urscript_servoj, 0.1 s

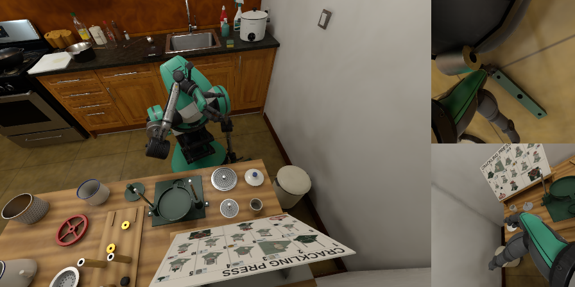R joints 132 10 -38 117 60 -116 149, 451 73 1102, 37 86 -37, 84 -47 -27, 96, tips 15 -12 123, 21 106 124, 4 106 125, -13 107 122, -28 104 102. L joints 21 13 -27 27 -29 -17 -38, 207 371 70, 13 78 -62, -1 62 78, 96, tips 15 36 106, 21 -130 107, 4 -131 108, -12 -130 104, -31 -125 83. Torso joints 17. Base. Camera 975 -193 1566, -58 24 -78, 45 89 -5
servoj([2.3059, 0.1706, -0.6603, 2.0391, 1.0469, -2.0162, 2.6000]) # right
rq_move(0) # right
set_thumb([0.015, -0.012, 0.123]) # right
set_index([0.021, 0.106, 0.124]) # right
set_middle([0.004, 0.106, 0.125]) # right
set_ring([-0.013, 0.107, 0.122]) # right
set_little([-0.028, 0.104, 0.102]) # right
servoj([0.3658, 0.2199, -0.4665, 0.4735, -0.5112, -0.2958, -0.6666]) # left
rq_move(0) # left
set_thumb([0.015, 0.036, 0.106]) # left
set_index([0.021, -0.130, 0.107]) # left
set_middle([0.004, -0.131, 0.108]) # left
set_ring([-0.012, -0.130, 0.104]) # left
set_little([-0.031, -0.125, 0.083]) # left
set_torso([0.017])
set_base([0.000, 0.000, 0.0000])

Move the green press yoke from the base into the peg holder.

servoj([2.3042, 0.1728, -0.6582, 2.0412, 1.0478, -2.0162, 2.5996]) # right
servoj([0.3640, 0.2206, -0.4667, 0.4776, -0.5115, -0.3010, -0.6677]) # left
set_index([0.022, -0.128, 0.108]) # left
set_base([-0.003, 0.004, -0.0001])
